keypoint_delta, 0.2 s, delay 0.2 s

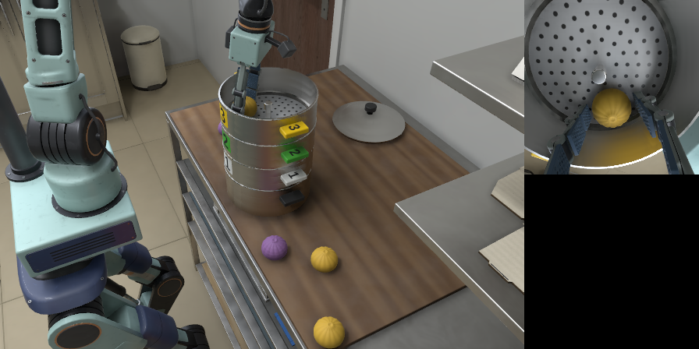R -45 537 836, -13 99 4, -32 0 -95, 68. Base. Camera 789, -1 67 75, 100 1 0

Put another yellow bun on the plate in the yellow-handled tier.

R500480500 B500500500
